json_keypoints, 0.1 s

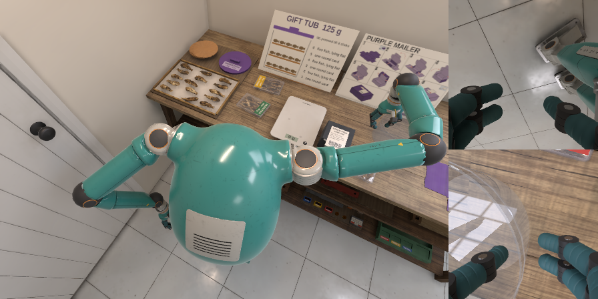R 433 -599 847, -1 -17 -99, 1 99 -17, 29, tips 0 -23 145, 12 22 147, -12 22 147. L -90 265 450, -12 -26 -96, 81 -59 6, 39, tips 0 29 146, 12 -28 146, -12 -28 146. Base. Camera -307 -80 1678, 49 14 -86, 22 -97 -3
{"right": {"points": [433.9, -578.7, 965.4, 433.2, -623.0, 851.2, 433.4, -575.1, 843.0], "thumb": [0.0, -23.4, 145.4], "index": [11.5, 22.3, 146.9], "middle": [-11.5, 22.3, 146.9]}, "left": {"points": [-75.8, 296.3, 565.1, -65.9, 247.8, 451.8, -113.8, 282.7, 448.3], "thumb": [0.0, 28.6, 145.8], "index": [11.5, -27.8, 146.3], "middle": [-11.5, -27.8, 146.3]}, "base": [0.0, 0.0, 0.000]}

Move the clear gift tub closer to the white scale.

{"right": {"points": [433.9, -578.6, 965.5, 433.2, -618.7, 850.6, 433.4, -579.4, 843.8], "thumb": [0.0, -18.4, 145.4], "index": [11.5, 16.3, 146.9], "middle": [-11.5, 16.3, 146.9]}, "left": {"points": [-75.9, 296.3, 565.1, -65.7, 247.7, 451.9, -114.1, 282.8, 448.2], "thumb": [0.0, 28.4, 145.4], "index": [11.5, -28.1, 146.4], "middle": [-11.5, -28.1, 146.4]}}
